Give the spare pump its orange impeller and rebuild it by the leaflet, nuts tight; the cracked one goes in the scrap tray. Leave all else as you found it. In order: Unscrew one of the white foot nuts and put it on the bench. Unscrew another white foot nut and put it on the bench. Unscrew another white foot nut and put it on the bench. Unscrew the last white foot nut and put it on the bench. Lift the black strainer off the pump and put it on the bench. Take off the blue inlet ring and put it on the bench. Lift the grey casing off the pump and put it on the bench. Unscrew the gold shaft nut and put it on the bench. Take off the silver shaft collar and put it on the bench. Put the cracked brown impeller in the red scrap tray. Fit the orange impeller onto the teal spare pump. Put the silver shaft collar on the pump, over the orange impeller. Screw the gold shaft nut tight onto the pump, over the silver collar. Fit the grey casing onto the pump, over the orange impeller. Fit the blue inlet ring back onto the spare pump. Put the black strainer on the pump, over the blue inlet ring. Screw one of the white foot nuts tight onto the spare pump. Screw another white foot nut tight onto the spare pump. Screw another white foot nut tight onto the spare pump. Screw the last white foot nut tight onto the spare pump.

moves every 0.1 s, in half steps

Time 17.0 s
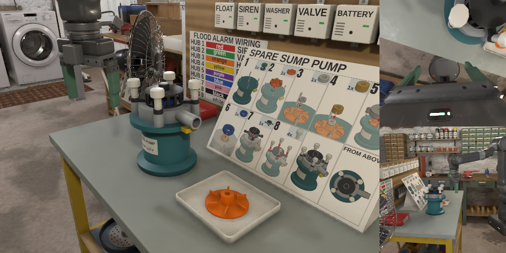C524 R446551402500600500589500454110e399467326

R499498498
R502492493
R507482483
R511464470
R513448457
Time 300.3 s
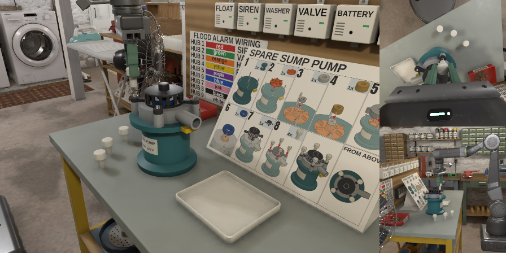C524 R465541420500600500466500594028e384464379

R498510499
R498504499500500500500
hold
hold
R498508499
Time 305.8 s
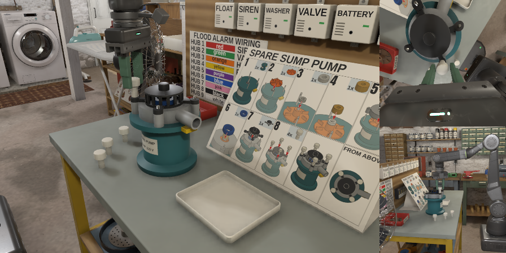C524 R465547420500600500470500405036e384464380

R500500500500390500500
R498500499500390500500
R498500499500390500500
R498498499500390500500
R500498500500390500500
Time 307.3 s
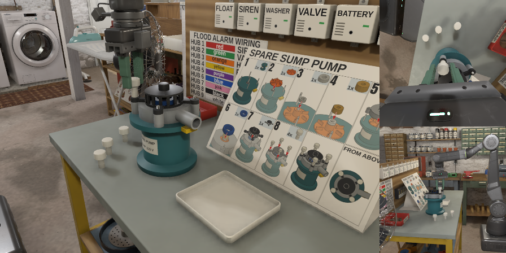C524 R465547420500600500533500594036e385465380

R498498499500390500500
R498500499500398500500
R498500499500436500500
R500500500500476500500
hold
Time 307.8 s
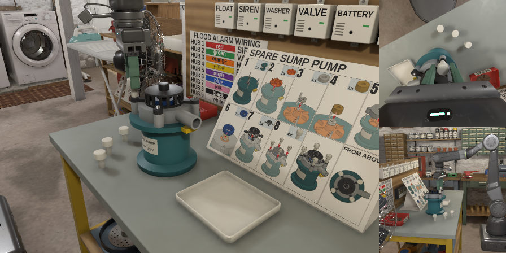C524 R465547420500600499464500593036e385465380

R498498499
R498498499500502500485
hold
hold
hold
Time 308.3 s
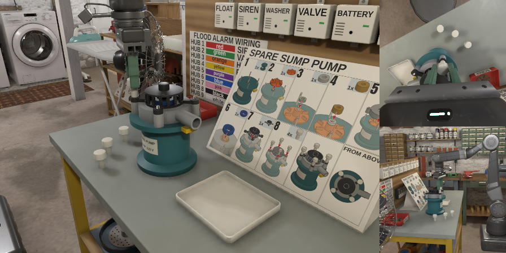C524 R465547420500600500465500594028e385465380

R498500499501506498500
R498500499501546498500
R498500499500588500490
R498500499502606501500
R498500499502610501500
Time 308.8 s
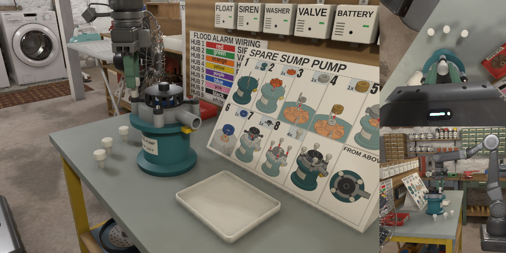C524 R465547420500600500518500598028e385464380

R498500499502610501500
R499500497500610500500
R499500497500610500500
R499500497500612500500
R499500497500612500500
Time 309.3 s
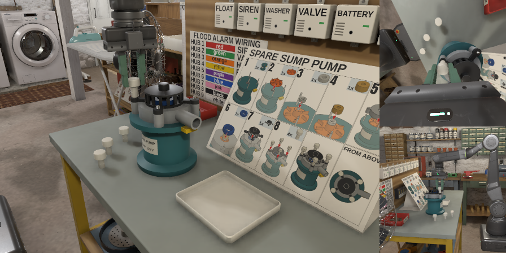C524 R465547420500600500594500535028e385465380

R499500497501610498500
R497498496501610498500
R497498496500610500500
R497498496500610500500
R497498496500612500500
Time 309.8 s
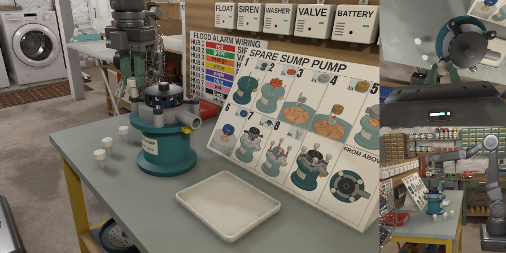C524 R465547420500600500578500438028e385465380

R497498496500612500500
R496498498500610500500
R496498498500610500500
R496498498500610500500
R496498498500610500500
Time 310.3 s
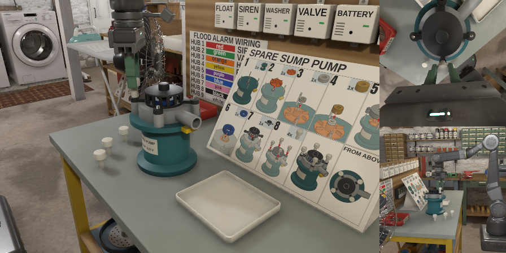C524 R465547420500600500486500401028e385465380

R496498498500610500500
R496498498500610500500
R496498498500612500500
R496498500500612500500
R496498500500610500500
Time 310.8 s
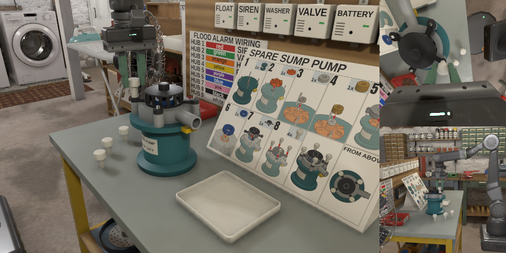C524 R465547420500600500412500452028e385464380

R497498501500610500500
R497498501500610500500
R497498501500610500500
R498498499500602500510
R498498499500564500508
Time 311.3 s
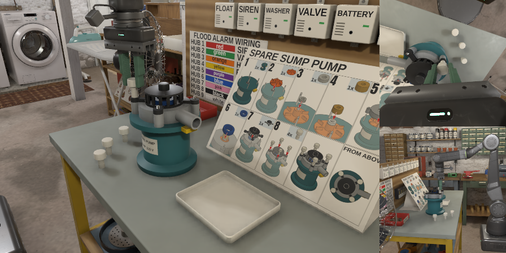C524 R465547420500600500414500550028e385464380

R498498499500524500500
hold
hold
hold
R500500500500492500500
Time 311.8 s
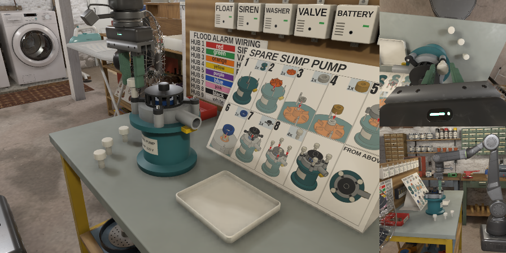C524 R465547420500600500425500566036e384464380

R500500500500454500500
R498498499500414500500
R498498499500394500500
R498500499500390500500
R500500500500390500500
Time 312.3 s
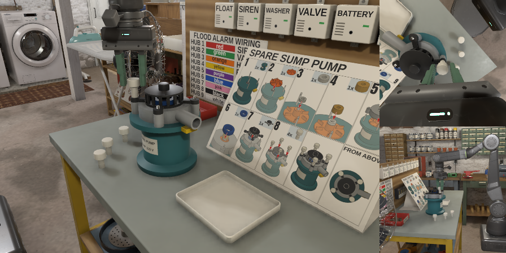C524 R465547420500600500400500498036e384464380

R498498499500390500500
R498498499500388500500
R498500499500388500500
R500500500500390500500
R500500500500390500500
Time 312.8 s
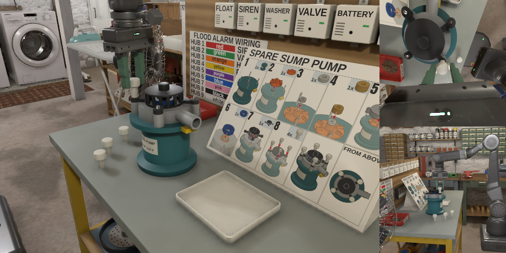C524 R465547420500600500451500413036e384464380

R498498499500390500500
R498498499500390500500
R498500499500390500500
R500500500498390499500
R498500499498390499500
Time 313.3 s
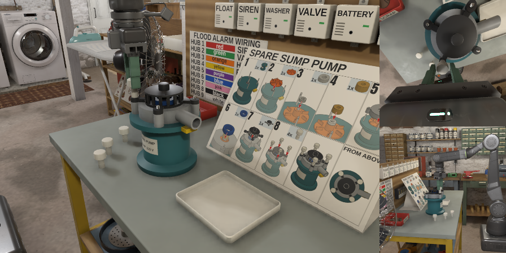C524 R465547420500600500550500413036e385465380

R498498499500390500500
R498498499500390500500
R500500500500390500500
R500500500500390500500
R498500499500388500500
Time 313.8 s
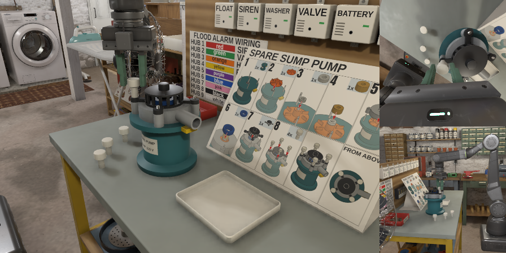C524 R465547420500600500600500498036e385465380

R498498499500388500500
R498498499500390500500
R500500500500390500500
R500500500500390500500
R498500499501390498500
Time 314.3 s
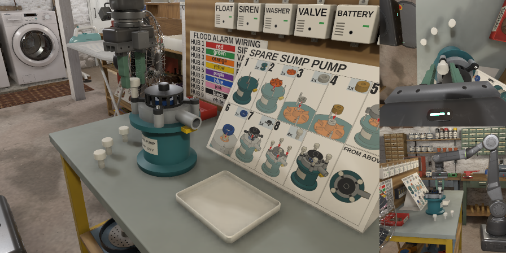C524 R465547420500600500561500580036e385465380

R498498499501390498500
R498498499500390500500
R500500500500398500500
R500500500500436500500
R498498499500476500500
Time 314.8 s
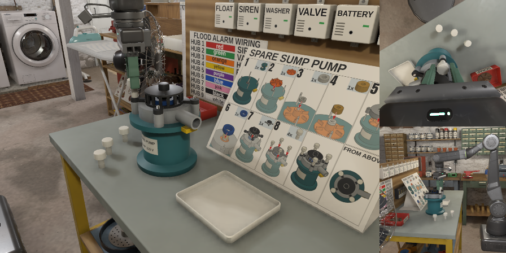C524 R465547420500600500466500594036e385465380

hold
hold
R498500499500502500485
hold
R500500500500500500500
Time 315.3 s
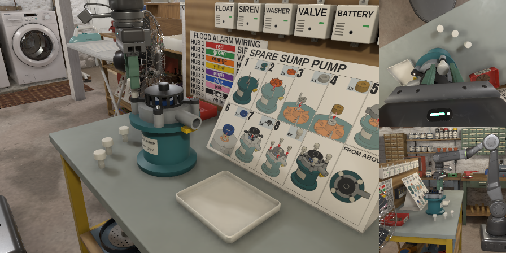C524 R465547420500600500465500594036e385465380

hold
hold
hold
R500500500500508500500
R500500500500546500490
R500500500500586500500
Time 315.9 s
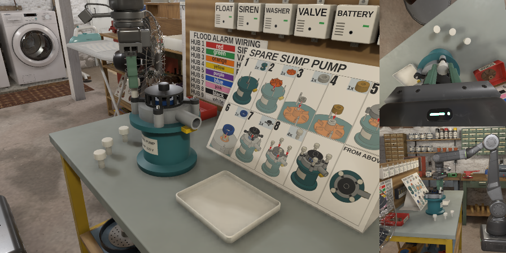C524 R465547420500600500488500599028e385465380

R500498500500606500500
R500498500500610500500
R499498497500610500500
R499498497500610500500
R499498497500612500500
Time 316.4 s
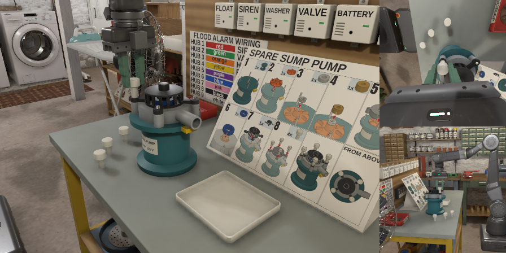C524 R465547420500600500578500562028e385465380

R499498497500612500500
R499498497500610500500
R499498497500610500500
R497498496500610500500
R497498496500610500500
